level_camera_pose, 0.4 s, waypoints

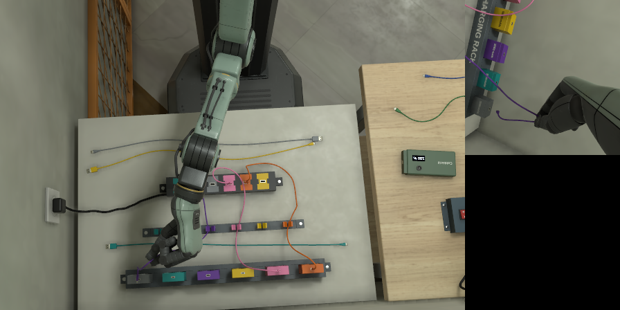R -169 1160 2, -77 39 -50, 54 0 -84, 0, tips 21 49 149, 22 63 151, 8 54 76, -14 52 67. Base. Camera 2269, 0 98 20, 100 0 0
R458790251423539450554500416000t500500500i500500500m500500500r500500500 B500500500

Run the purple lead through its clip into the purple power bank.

Rt500513496i502487496m500500501
